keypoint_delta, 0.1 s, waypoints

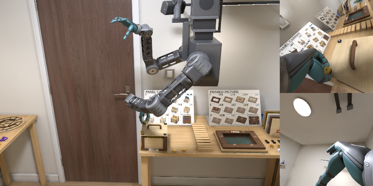R -125 158 1530, -61 34 -71, -48 -88 -1, 96, tips 15 -12 123, 21 106 124, 4 106 125, -13 107 122. L 9 847 1665, -1 100 0, -76 -1 -65, 24, tips 14 -27 124, 24 -67 125, 6 -66 125, -10 -43 56. Base. Camera 992, -1 35 94, 100 3 0

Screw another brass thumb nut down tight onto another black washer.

R501500499497499502499498502t500500500 L500500499532501486468499518t500500500i500500500m500499500r500501502 B500500500
